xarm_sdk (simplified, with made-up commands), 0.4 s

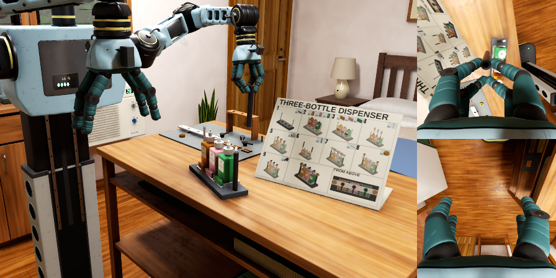R 563 -125 379, -1 0 -100, 0 100 0, 112, tips 19 -66 131, 19 66 131, -19 66 131, -19 -66 131. L 348 448 330, 16 -5 -99, -31 -95 0, 9, tips 18 12 130, 19 -13 130, -19 -4 131, -19 6 130. Base. Camera 1146 -442 548, -70 64 -31, 67 74 1
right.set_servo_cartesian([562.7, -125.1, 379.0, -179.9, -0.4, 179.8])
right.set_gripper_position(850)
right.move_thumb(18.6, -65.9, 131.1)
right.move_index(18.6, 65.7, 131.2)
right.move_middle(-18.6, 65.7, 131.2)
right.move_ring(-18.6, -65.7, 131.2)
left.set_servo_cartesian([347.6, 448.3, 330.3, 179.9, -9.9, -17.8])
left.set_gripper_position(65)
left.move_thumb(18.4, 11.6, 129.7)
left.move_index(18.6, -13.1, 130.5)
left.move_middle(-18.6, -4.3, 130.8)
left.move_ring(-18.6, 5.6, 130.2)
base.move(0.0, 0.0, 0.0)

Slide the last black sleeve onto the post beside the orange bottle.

right.set_servo_cartesian([553.2, -125.2, 383.7, -179.9, 0.1, 179.9])
left.set_servo_cartesian([338.6, 448.0, 333.3, 180.1, -10.3, -17.8])
left.set_gripper_position(0)
left.move_thumb(18.5, -5.5, 121.6)
left.move_index(18.6, 13.5, 116.5)
left.move_middle(-18.6, 23.1, 112.5)
left.move_ring(-18.6, -19.2, 114.4)
base.move(-99.9, -0.1, 0.1)
